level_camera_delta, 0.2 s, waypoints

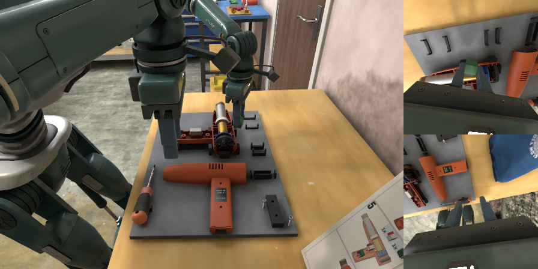R -55 243 336, 0 100 0, -1 0 -100, 41. L 91 406 662, 1 100 0, -38 0 -93, 26. Base. Camera 497, -2 57 82, 100 4 0

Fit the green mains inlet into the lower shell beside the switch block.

R500499500 L461473498500491501489 B500500500
